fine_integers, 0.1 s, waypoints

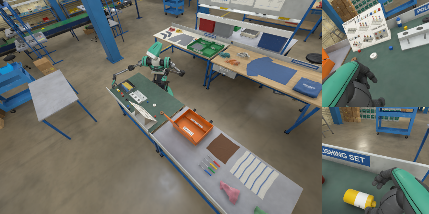R 554 -667 63, 30 49 -82, 86 -52 0, 50, tips 15 16 124, 24 80 125, 6 81 125, -10 40 65, -22 39 59. L 450 203 183, 6 -19 -98, -98 19 -9, 23, tips 15 -21 124, 15 -73 125, 6 -43 74, -10 -40 66, -21 -39 60. Base. Camera 2037 787 1656, -58 -25 -78, -26 96 -12
55408,-66665,6340,-23876,-13511,-7570,4951,1507,1612,12433,2368,8048,12541,632,8077,12540,-968,4006,6536,-2156,3918,5914,45009,20305,18261,19365,-23605,2814,2262,1483,-2054,12427,1525,-7290,12540,635,-4341,7409,-951,-4004,6615,-2131,-3929,5993,0,0,0

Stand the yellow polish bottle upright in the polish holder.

55688,-66174,5340,-23915,-13573,-7472,5244,1507,1312,12433,2369,8119,12542,630,8077,12487,-968,4006,6636,-2186,3921,5942,45092,20341,18172,19387,-23538,2749,2236,1496,-2040,12426,1520,-7296,12538,630,-4341,7419,-959,-4024,6548,-2074,-3954,5836,-25,-9,1
